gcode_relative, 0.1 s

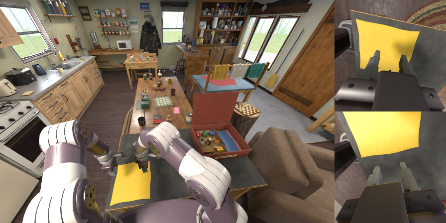R 373 87 168, 0 0 -100, 100 0 0, 46. L 376 279 169, 0 0 -100, 100 0 0, 46. Base. Camera 27 -9 894, 77 -10 -63, -13 -99 0

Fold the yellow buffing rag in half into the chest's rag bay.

T1 G91 G1 X-0.7 Y1.6 Z-13.0
T2 G91 G1 X-1.6 Y1.4 Z-13.0
